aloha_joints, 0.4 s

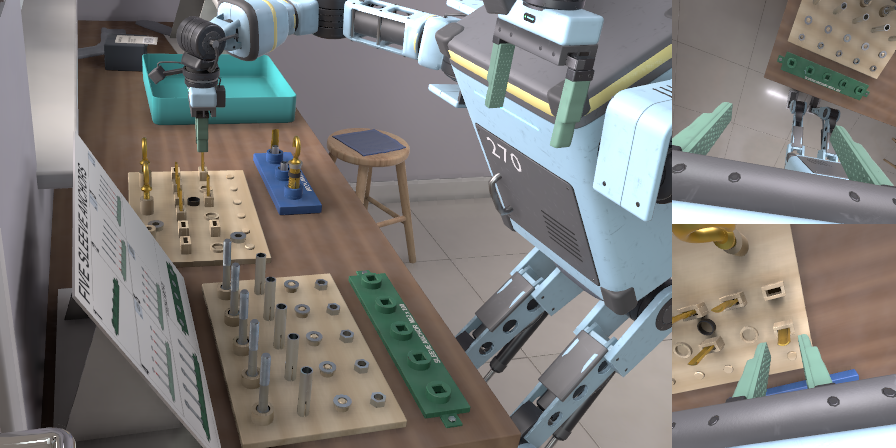R joints 125 68 -99 88 -88 85 -150, 522 -476 92, -1 0 -100, -19 -98 0, 32. L joints 24 137 39 109 143 -95 41, 368 278 419, 0 0 -100, 0 -100 0, 110. Torso joints 353. Base. Camera 907 907 689, -40 -79 -47, -91 41 9
[0.419, 2.391, 0.689, 1.894, 2.496, -1.660, 0.723, 1.00, 2.179, 1.186, -1.735, 1.528, -1.535, 1.485, -2.609, 0.29, 0.353, 0.000, 0.000, 0.000]

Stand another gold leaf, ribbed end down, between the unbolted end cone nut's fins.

[0.419, 2.391, 0.689, 1.894, 2.496, -1.660, 0.723, 1.00, 2.151, 1.183, -1.739, 1.524, -1.544, 1.453, -2.609, 0.00, 0.353, 0.000, 0.000, 0.000]
